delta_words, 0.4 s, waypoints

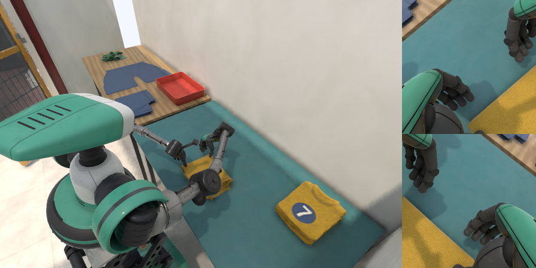R 12 860 820, -8 98 -16, -67 7 74, 44, tips 15 17 125, 21 76 126, 4 76 125, -12 77 122, -28 79 109. L -107 860 759, 20 98 -3, 26 -8 -96, 45, tips 15 -17 124, 21 -76 125, 4 -77 125, -12 -77 121, -27 -79 109. Base. Camera 1717, -1 66 75, 100 2 0

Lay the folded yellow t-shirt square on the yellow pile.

R right 1 down 30 away 1 tipaway 0 close 1t500500500i500499500m500499500r500500500l500500500 L right 1 down 29 away 3 tipaway 0 open 1t500500500i500500500m500500500r500500500l500500500 B500500500
